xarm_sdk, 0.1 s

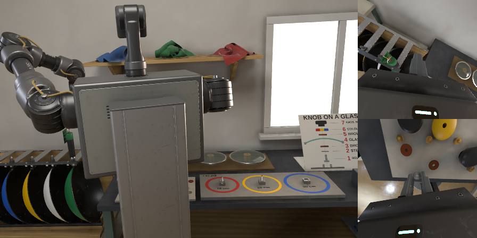R 384 33 839, 0 0 -100, -4 -100 0, 20. L 633 200 1169, 71 0 -71, 0 -100 0, 0. Base. Camera -852 98 1497, 94 -23 -26, -25 -97 -5
right.set_servo_cartesian([384.4, 32.7, 839.4, -179.9, -0.1, -2.2])
right.set_gripper_position(154)
left.set_servo_cartesian([633.1, 200.3, 1169.3, 180.0, -45.1, -0.3])
left.set_gripper_position(0)
base.move(0.0, 0.0, 0.0)

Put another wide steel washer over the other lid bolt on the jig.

right.set_servo_cartesian([383.7, 25.3, 868.2, -180.0, 0.0, -2.2])
right.set_gripper_position(131)
left.set_servo_cartesian([632.8, 200.3, 1169.5, 180.0, -45.1, -0.2])
left.set_gripper_position(3)
